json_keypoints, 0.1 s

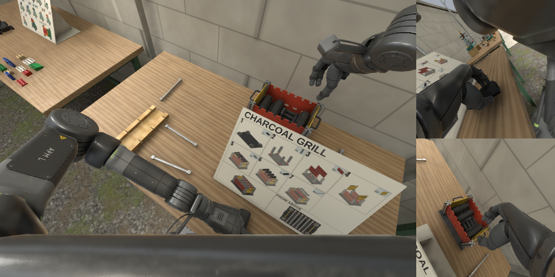R 440 -300 1103, 0 0 -100, 100 -9 0, 40, tips 15 19 124, 24 75 126, 6 74 125, -10 40 66, -22 39 60. L 105 -86 821, -18 -40 -90, 37 82 -44, 29, tips 15 -23 124, 24 -67 125, 6 -67 125, -9 -40 59, -21 -40 53. Base. Head 0 58. Camera 60 -2 1457, 53 0 -85, 0 -100 0
{"right": {"points": [440.2, -300.2, 1223.1, 409.7, -297.6, 1103.2, 469.7, -303.1, 1103.0], "thumb": [15.3, 19.0, 124.2], "index": [23.8, 74.5, 125.6], "middle": [5.9, 74.0, 125.2], "ring": [-9.9, 40.2, 65.8], "little": [-21.5, 39.0, 59.7]}, "left": {"points": [126.6, -38.2, 928.3, 114.2, -66.2, 809.8, 96.2, -106.4, 831.3], "thumb": [15.3, -23.1, 124.3], "index": [23.9, -67.1, 125.3], "middle": [6.0, -67.2, 125.2], "ring": [-9.4, -40.2, 58.7], "little": [-21.0, -39.9, 53.2]}, "base": [0.0, 0.0, 0.000], "head": [0.001, 1.013]}

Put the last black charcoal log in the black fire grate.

{"right": {"points": [440.3, -300.2, 1223.2, 409.8, -297.6, 1103.3, 469.9, -303.1, 1103.0], "thumb": [15.4, 18.8, 124.2], "index": [23.8, 74.6, 125.6], "middle": [5.9, 74.1, 125.2], "ring": [-9.9, 40.2, 65.1], "little": [-21.3, 38.9, 59.8]}, "left": {"points": [148.1, -33.1, 966.1, 135.7, -66.8, 850.4, 124.5, -95.5, 864.9], "thumb": [16.2, -40.6, 120.4], "index": [22.3, -59.7, 123.7], "middle": [6.0, -58.9, 122.4], "ring": [-9.4, -41.1, 57.3], "little": [-21.0, -40.9, 51.2]}, "base": [0.0, -0.1, 0.000]}
